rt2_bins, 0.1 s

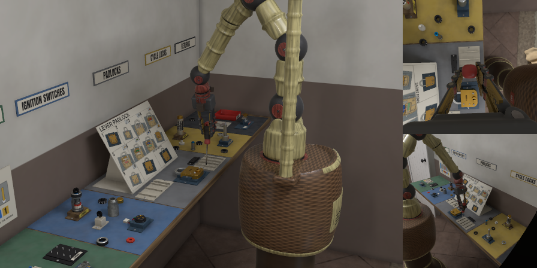R 423 -163 170, 0 -29 -96, -100 -3 1, 32. Base. Camera -412 1736 892, 39 -86 -34, -91 -41 0

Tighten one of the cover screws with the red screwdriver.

0 128 132 128 142 129 127 195 128 128 128
